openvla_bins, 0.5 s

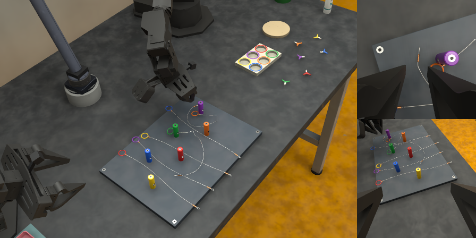R -203 105 785, 68 1 73, 57 61 -55, 66. L 26 -59 1124, 35 53 77, 48 61 -63, 21. Camera 819, -7 -69 -72

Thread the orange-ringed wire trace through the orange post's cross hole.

128 128 128 128 128 128 255 129 129 130 128 131 129 36
